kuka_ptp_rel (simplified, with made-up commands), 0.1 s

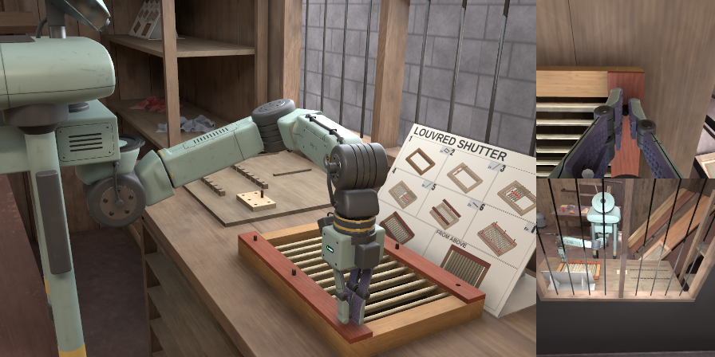R joints 3 108 85 101 -109 -91 -15, 507 -408 70, 0 0 -100, -100 -1 0, 7. Torso joints 615. Base. Camera 56 -994 541, 43 84 -32, 89 -46 1

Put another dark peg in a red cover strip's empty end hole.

GRIP(0.0)
